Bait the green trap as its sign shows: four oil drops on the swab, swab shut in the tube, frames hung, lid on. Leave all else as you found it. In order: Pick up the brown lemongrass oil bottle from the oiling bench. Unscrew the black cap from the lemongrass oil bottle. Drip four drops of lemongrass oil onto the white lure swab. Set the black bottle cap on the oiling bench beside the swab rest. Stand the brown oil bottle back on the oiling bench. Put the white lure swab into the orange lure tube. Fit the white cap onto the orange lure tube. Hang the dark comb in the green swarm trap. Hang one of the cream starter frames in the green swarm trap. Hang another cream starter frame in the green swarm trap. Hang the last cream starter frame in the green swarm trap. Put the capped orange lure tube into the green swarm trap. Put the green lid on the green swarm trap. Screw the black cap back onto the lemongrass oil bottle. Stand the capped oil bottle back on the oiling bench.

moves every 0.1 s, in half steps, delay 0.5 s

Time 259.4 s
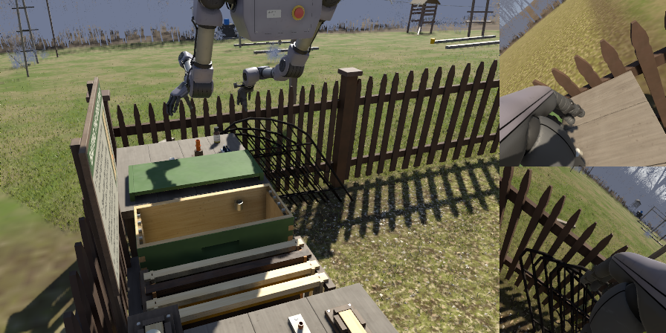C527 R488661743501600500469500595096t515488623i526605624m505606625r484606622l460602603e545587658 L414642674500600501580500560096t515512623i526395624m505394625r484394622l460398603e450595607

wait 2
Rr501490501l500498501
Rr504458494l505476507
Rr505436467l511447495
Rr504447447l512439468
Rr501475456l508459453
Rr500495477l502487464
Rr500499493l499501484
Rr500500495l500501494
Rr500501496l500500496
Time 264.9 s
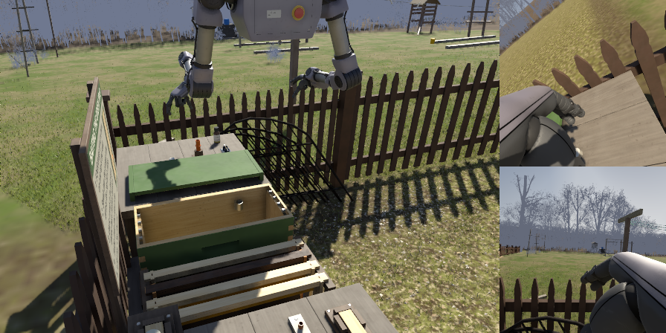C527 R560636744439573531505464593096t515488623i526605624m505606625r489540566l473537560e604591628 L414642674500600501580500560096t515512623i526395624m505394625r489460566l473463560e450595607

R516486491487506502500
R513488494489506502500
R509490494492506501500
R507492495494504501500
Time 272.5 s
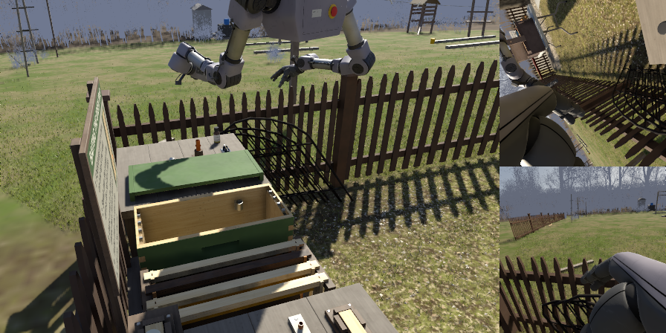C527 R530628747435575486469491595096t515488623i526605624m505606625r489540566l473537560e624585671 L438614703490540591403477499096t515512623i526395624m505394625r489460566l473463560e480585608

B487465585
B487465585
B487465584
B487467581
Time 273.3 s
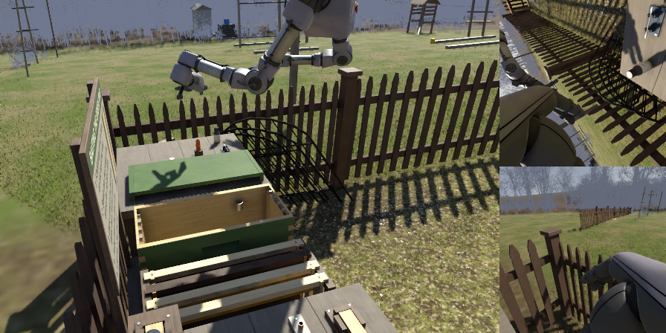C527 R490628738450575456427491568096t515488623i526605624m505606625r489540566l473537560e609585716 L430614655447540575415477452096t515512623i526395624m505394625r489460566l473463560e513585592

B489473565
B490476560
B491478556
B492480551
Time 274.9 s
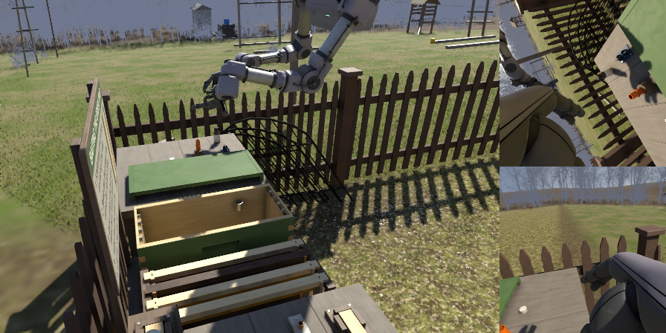C527 R455628704483575436402491516096t515488623i526605624m505606625r489540566l473537560e566585752 L452614602414540533456477413096t515512623i526395624m505394625r489460566l473463560e555585595

R500512500e500512500 L500512500e500512500
R500526500e500526500 L500526500e500528500
R500540500e500540500 L500540500e500540500
R500550500e501546496 L500550500e500544500
R500550500e501546496 L500550500e500542500
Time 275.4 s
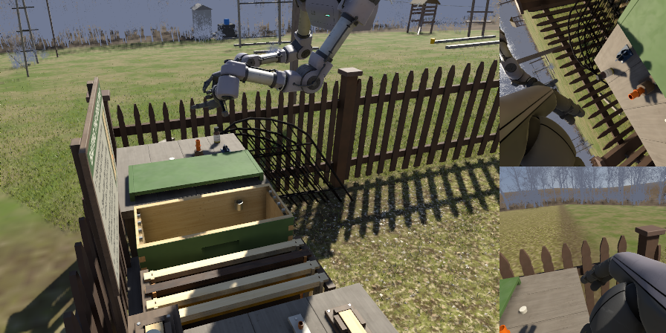C527 R455628704483575436402491516096t515488623i526605624m505606625r489540566l473537560e566585751 L452614602414540533456477413096t515512623i526395624m505394625r489460566l473463560e555585595

R500550500e501544496 L500550500e500542500
R500542500e500540498 L500542500e500540500
R500538500e500540500 L500540500e500540500
R500538500e500540502 L500538500e500542500
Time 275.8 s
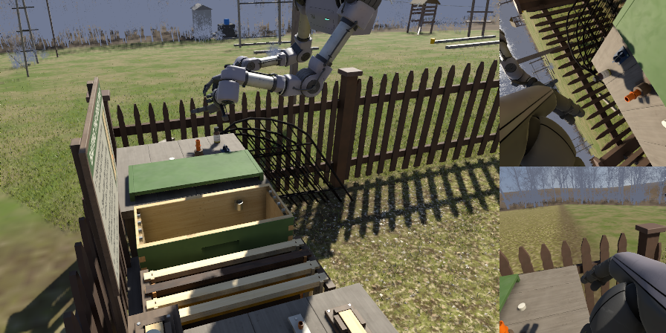C527 R455635704483575436402491516096t515488623i526605624m505606625r489540566l473537560e566592751 L452620602414540533456477413096t515512623i526395624m505394625r489460566l473463560e555592595

R500538500e500542502 L500538500e500542500
R500540500e500542500 L500540500e500542500
R500542500e500542500 L500542500e500542500
R500534500e499538504 L502534500e500542500
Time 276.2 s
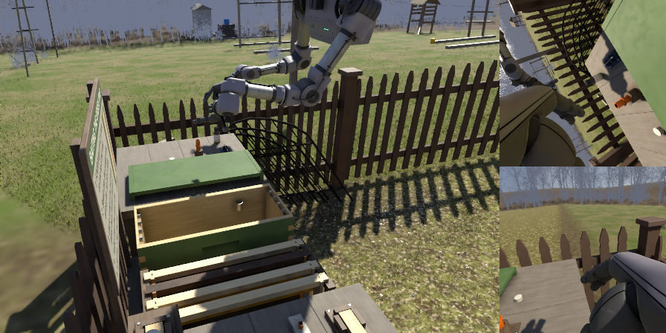C527 R455645704483575436402491516096t515488623i526605624m505606625r489540566l473537560e566601751 L451631602414540533456477413096t515512623i526395624m505394625r489460566l473463560e555601595

R500518500e499528506 L500518500e500532500
hold
hold
hold
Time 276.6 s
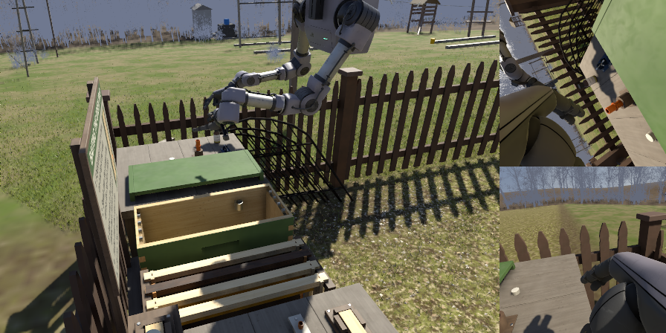C527 R455654704483575436402491516096t515488623i526605624m505606625r489540566l473537560e566610751 L451639602414540533456477413096t515512623i526395624m505394625r489460566l473463560e555610595

hold
hold
R500518500492492490500t500503501i500497501m500497500 Lt500497501i500503501m500503500
R500534498481484480500t500507501i499493501m500493500 Lt500493501i499507501m500507500
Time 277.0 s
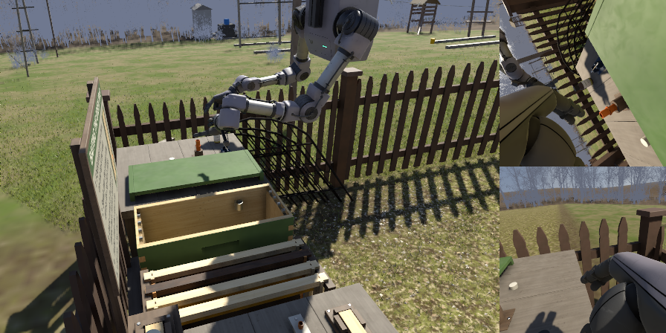C527 R455657704483575436402491516096t515488623i526605624m505606625r489540566l473537560e566614752 L452643602414540533456477413096t515512623i526395624m505394625r489460566l473463560e555614595

R498540500475484479500t500510501i499490501m500490500 Lt500490501i499510501m500510500
R502544498471486483500t500511501i499490500m500489500 Lt500489501i499510500m500511500
R507546497465492490500t500510500i499490500m500489500 Lt500490500i499510500m500511500
R506546499464500500500t500511500i499490500m500489500 Lt500489500i499510500m500511500
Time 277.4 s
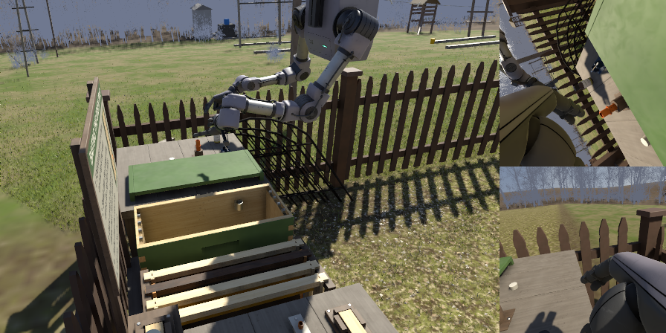C527 R456659703486574434401494514096t515488623i526605625m505606625r489540566l473537560e565613752 L452643602414540533456477413096t515512623i526395625m505394625r489460566l473463560e555614595

R506544499464508506500t500511500i499489500m500489500 Lt500489500i499511500m500511500
R509542497468516509500t500504500i500499500m500498500 Lt500489500i499510500m500511500
R509538495472522511500t501516499i500494500m500493499r500500498l500501498 Lt500489500i499510500m500512500
R509536495478524512500t500501500i500499500m500498500r500500499l500501500 Lt500490500i499511500m500512500
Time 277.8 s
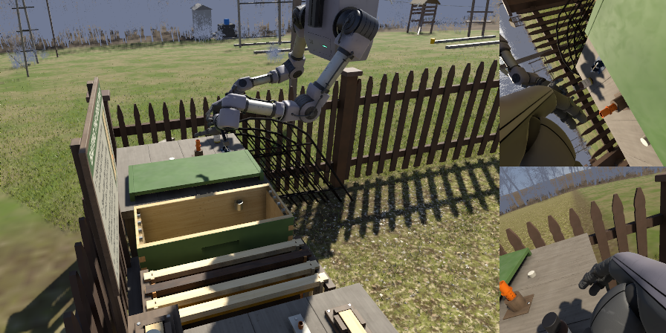C527 R456667702501558418400508504077t515500625i525592626m505593625r489540566l473537560e556611755 L451643602414540533456477413077t515500625i525408626m505407625r489460566l473463560e555614595

R504520499488516510500t500503500i500496500m500495500 Lt500491500i500505500m500505500
Rt500505500i500497500m500496500 Lt500498500i500505500m500504500
Rt500499500i500498500m500499500r500500501l500499500 Lt500497500
R500500500 Lt500496499i500505499m500504499r500500499l500500499
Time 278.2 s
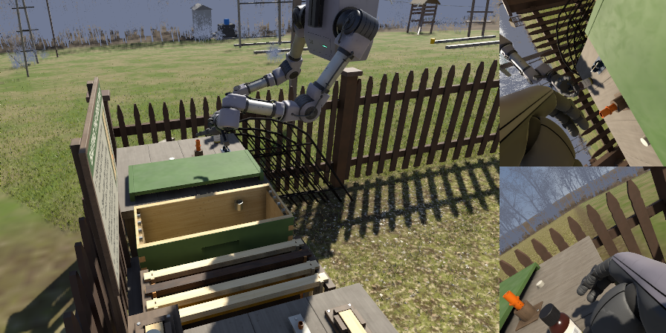C527 R458676701489537408401503513059t515511625i524585626m505585625r489540566l473537559e553613752 L451643602414540533456477413051t515486625i523421626m505421625r489460566l473463560e555614595

R501502496 Lt500499500i500501500m500501500r500500499l500499500
R496508479 Lt500499500r500499500
R492516464 Lr500500501
R492516456 L500500498i500499500
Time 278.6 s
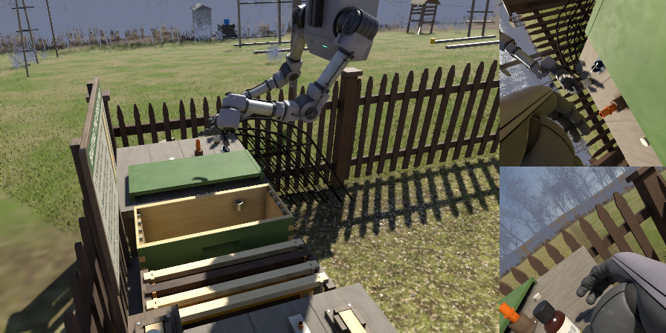C527 R458678701481531407402500520047t516517624i523580626m505579625r489540565l473538560e553614750 L451643602414540533456477413037t515480625i523428626m505428625r489460566l473463560e555614595

R493514460t500501500i500498500m500499500 Ll500501500
R493510468t500505500i500495500m500495500
R494504475i500495500
R496502487t500505500i499494500m500495500
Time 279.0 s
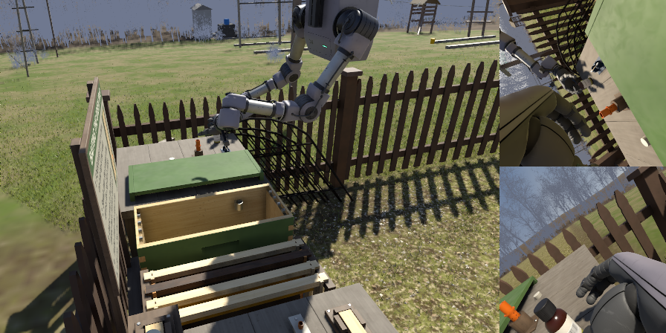C527 R457680696481531407402500520052t515513624i523580626m505581625r489540566l473537559e552616746 L451643602414540533456477413034t515478624i523429626m505429625r489460566l473462560e555614595

Rt500504500i499494500m500495500
R500500500t500504500i499494500m500495500
Rt500504500i499493500m500495500
Rt500504500i499493500m500495500
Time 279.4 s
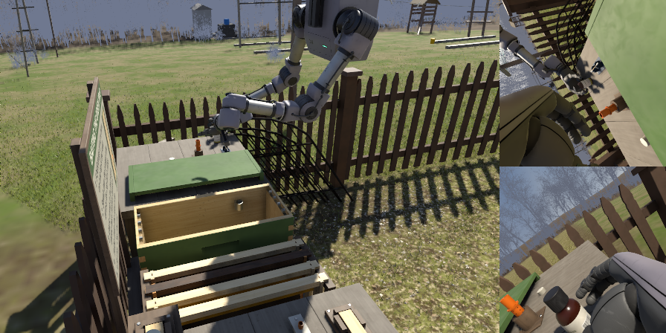C527 R455682690481531407402500520045t515516625i523576626m505577625r489540566l473537559e551619740 L452643602414540533456477413034t515478624i523428626m505429625r489460567l473463560e555614595

Rt500504500i499493499m500495500
Rt499500500i500498499m500495500
Rm500495500
Rt500503499i500498499m500501500
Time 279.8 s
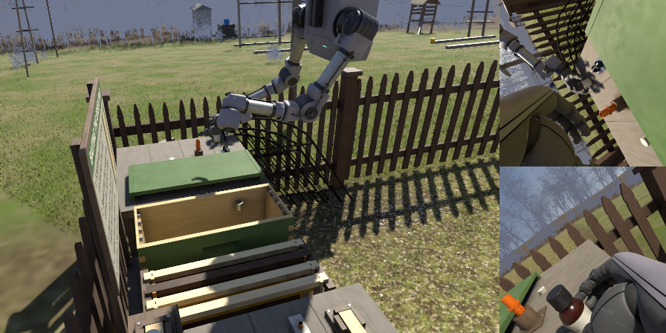C527 R455682689481531407402500520034t515521625i522569626m505571625r489540566l473537559e551619740 L452643602414540533456477413034t515478624i523428626m505429625r489460567l473463560e555614595

R500496502t501518496i499491498m500495498r500500499l500500499
R501478504498502500500t503533490i499484496m500489495r500500497l500500498
R503456507500500500500t505541484i498479493m500482492l500500497
R503438505508496501500t505539484i498478492r500500497
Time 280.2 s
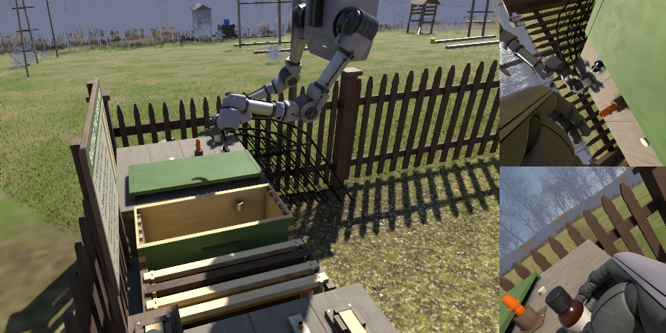C527 R455682689481531407402500520031t515521625i522566625m505566625r489540566l473537559e551619740 L452643602414540533456477413034t515478624i523428626m505429625r489460567l473463560e555614595

R500428500517494505500i498477491m500480491r500500497l500500498
R494430491525492508500l500500498
R491436482529490511500t506538484r500500497l500500498
R487438471530490513500
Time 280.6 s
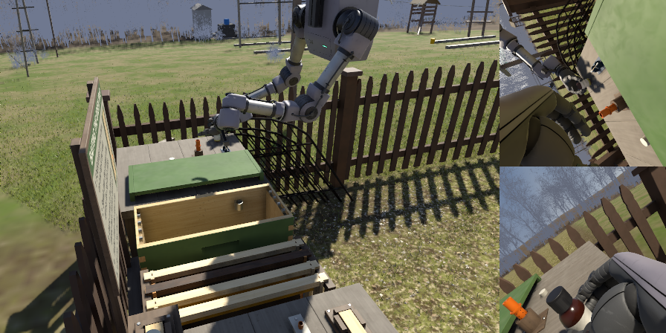C527 R456677690481531407402500520027t514524624i522566626m505567625r489540564l473537557e554618743 L452643602414540533456477413034t515478624i523428626m505429625r489460567l473463560e555614595

R484438465532488514500r500501497l500501498
R480438454532486516500
R475442445531486518500
R473444434529486517500r500501498l500501498
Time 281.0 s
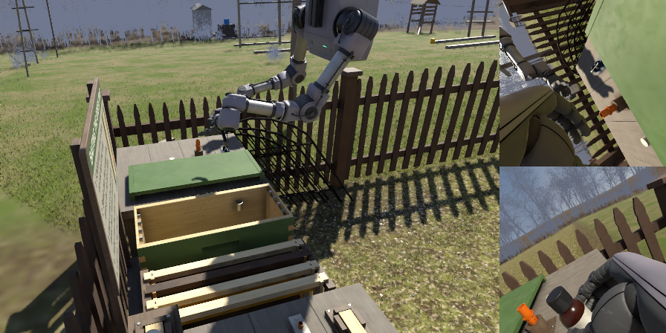C527 R455663689485546412401492513026t514525624i522565626m505566625r489540561l473537555e561617746 L452643602414540533456477413034t515478624i523428626m505429625r489460567l473463560e555614595

R469446423529484517500
R464452415527480517500
R462452406525478519500t506539484r500501499l500501499
R462460406524476516500
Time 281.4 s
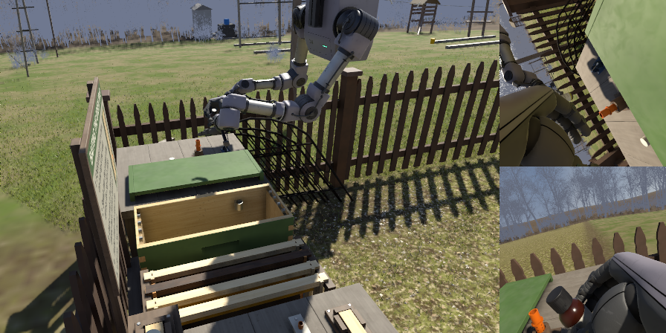C527 R451651680487564424402479500026t514524624i522565626m505566625r488541558l473538553e560621737 L452643602414540533456477413034t515478624i523428626m505429625r489460567l473463560e555614595

R460466404522474514500
R459470399520472514500
R459474399520472516500
R462480404518470513500 L493486495496502499500
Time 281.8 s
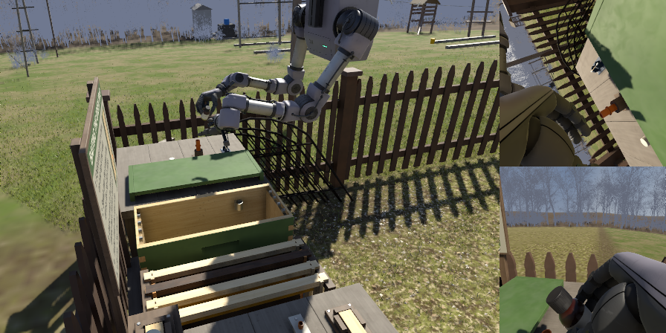C527 R443641662487576437407469481026t514524624i522565626m505566625r488542556l472539551e551625715 L452643602414540533456477413034t515478624i523428626m505429625r489460567l473463560e555614595

R463484408518470513500 L484466485488506500500
R463486412516468513500 L469444480485506505500
R466488415516468513500 L458430483484504507500
R469492421516468513500 L451430489488502510500
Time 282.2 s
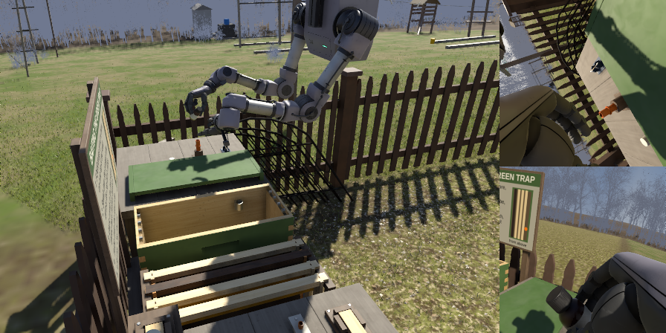C527 R434634641490584447417464457026t515524624i522565626m505566625r488543556l472540551e536621692 L452643602414540533456477413034t515478624i523428626m505429625r489460567l473463560e555614595

R468494425516470513500 L446440495492500511500
R472494430514470513500 L451470504495500507500
R475496437514472513500 L459506511498500502500
R485498459511482508500 L477520514
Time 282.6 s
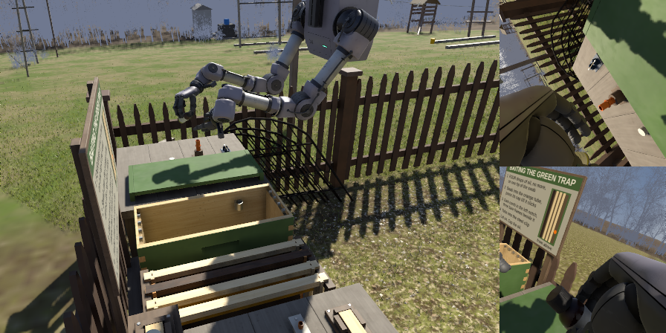C527 R426632620494591458436464432026t515524624i522565626m505566625r488543556l472540551e522610678 L444630598414540532454466418034t515478624i523428626m505429625r489460567l473463560e548609594

R495500485504494503500
R502502500
L500502500
L498500500
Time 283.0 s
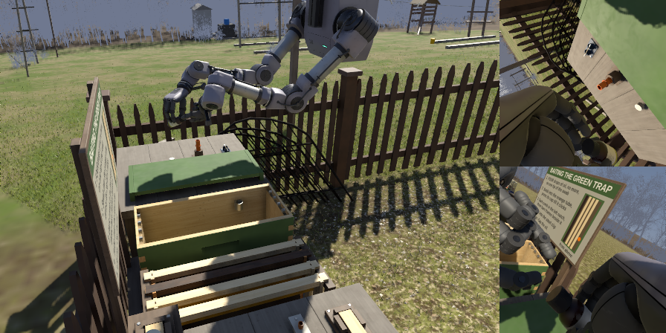C527 R420631607494594466454467418026t515524624i522565626m505566625r488543556l472540551e509596670 L435626599412537531455462419034t515478624i523428626m505429625r489460567l473463560e540603594

R498500500500500500500
R500500500
L496502501t500499500i500501500
R498498498 L485504503502500498500t500494499i500503499m500503499r500500499l500500499
